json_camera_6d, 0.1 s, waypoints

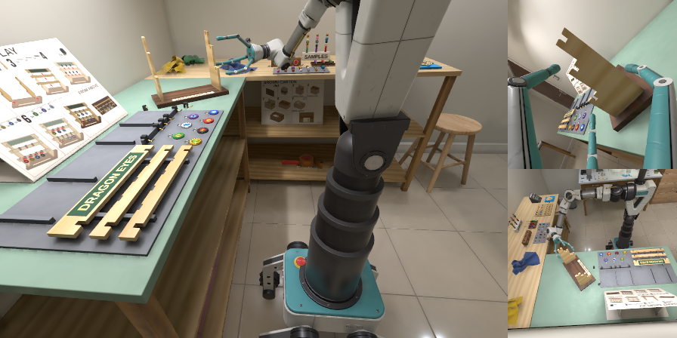R -145 -483 1020, -88 32 -36, 1 76 65, 143, tips 0 -78 199, 68 39 200, -67 39 199. Base. Camera 1143, -5 -82 -58
{"arm": {"position": [-0.145, -0.483, 1.020], "rotation": [-0.481, -0.567, 0.668, 0.005, 0.761, 0.649], "gripper": 0.143, "thumb": [0.000, -0.078, 0.199], "index": [0.068, 0.039, 0.200], "middle": [-0.067, 0.039, 0.199]}, "base": [0.000, 0.000, 0.000]}

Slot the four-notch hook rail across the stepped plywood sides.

{"arm": {"position": [-0.131, -0.472, 1.011], "rotation": [-0.526, -0.493, 0.694, 0.086, 0.781, 0.619], "gripper": 0.124, "thumb": [0.000, -0.067, 0.199], "index": [0.059, 0.034, 0.200], "middle": [-0.057, 0.033, 0.199]}, "base": [0.000, -0.001, 0.000]}
